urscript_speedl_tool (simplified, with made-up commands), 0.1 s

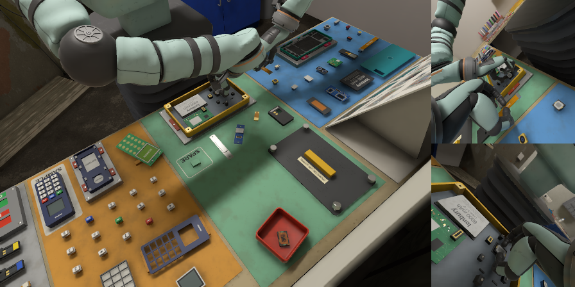R -33 487 540, 0 100 0, -56 0 83, 7, tips 14 25 90, 15 52 92, 6 38 53. L 86 441 568, 0 100 0, 82 0 57, 1, tips 15 -28 91, 16 -46 92, 5 -36 58. Base. Camera 500, -7 80 59, 100 9 0

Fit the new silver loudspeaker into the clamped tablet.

right: speedl(in_tool([0.000, 0.000, 0.000, 0.00, 0.00, 0.00]), a=5)
right: rq_move(241)
right: set_thumb([0.000, -0.030, 0.010])
right: set_index([-0.005, 0.030, 0.010])
right: set_middle([0.000, 0.000, 0.000])
left: speedl(in_tool([0.000, 0.000, 0.000, 0.00, 0.00, 0.00]), a=5)
left: rq_move(255)
left: set_thumb([0.000, 0.000, 0.000])
left: set_index([0.000, 0.000, 0.000])
left: set_middle([0.000, 0.000, 0.000])
set_base([0.000, 0.000, 0.00])
